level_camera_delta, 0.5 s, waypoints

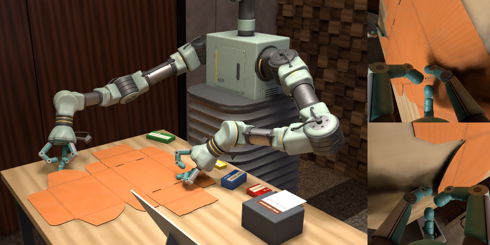R -430 642 1319, -3 84 -54, -4 -54 -84, 9, tips 0 0 146, 17 9 108, -16 10 109. L -19 643 1260, -70 69 16, 64 51 58, 11, tips 0 -2 145, 16 -10 108, -17 -10 109. Base. Camera 657, 0 34 94, 100 1 0

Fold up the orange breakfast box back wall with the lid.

R517499469491491502501t500501500i500500500m500499500 L500510499499499500489t500504503i500500500m500500500 B500500500
